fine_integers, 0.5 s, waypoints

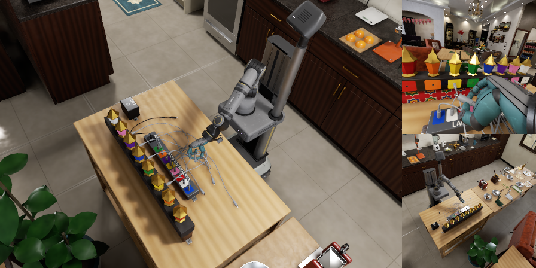R 578 219 173, 42 47 -77, 81 -57 10, 3, tips 15 27 90, 16 48 92, 5 37 53. Base. Camera 1072 848 1444, -38 -46 -80, -81 58 5
57755,21860,17305,-24308,-13197,-9313,254,1515,2740,8998,1567,4771,9151,540,3738,5299,0,0,0

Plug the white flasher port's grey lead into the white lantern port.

60693,8271,17368,-27002,-10433,-10602,0,1601,3053,8882,1568,4464,9033,538,3740,5290,-4,-5,0
